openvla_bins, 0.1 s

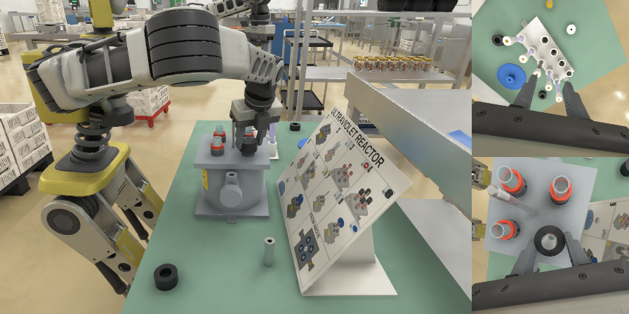R 34 -39 782, -14 69 71, 92 -17 34, 46. L 80 -347 1104, 0 89 45, -62 -36 70, 44. Base. Camera 523, 1 -89 -45

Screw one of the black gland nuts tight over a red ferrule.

127 128 128 128 160 144 84 128 128 128 128 128 128 102 128 128 128
